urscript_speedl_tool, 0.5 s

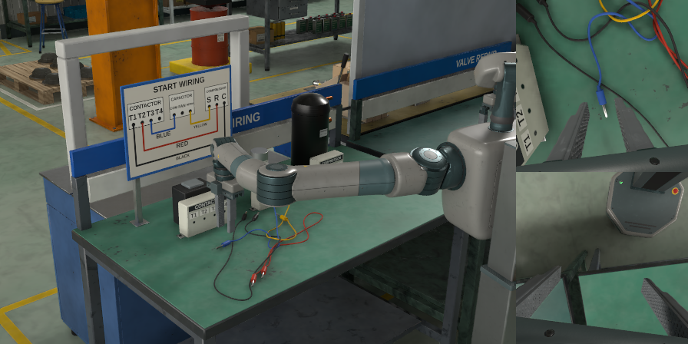R 817 810 2242, 0 100 0, -91 0 -42, 128. L -102 993 1964, 0 100 0, 66 0 -75, 42. Base. Camera 1066, 0 38 92, 100 0 0

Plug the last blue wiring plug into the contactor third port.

speedl(in_tool([0.000, 0.000, 0.000, 0.00, 0.00, 0.00]), a=5) # right
rq_move(0) # right
speedl(in_tool([0.005, -0.003, 0.086, -0.01, 0.00, -0.21]), a=5) # left
rq_move(198) # left
set_base([0.000, 0.000, 0.000])
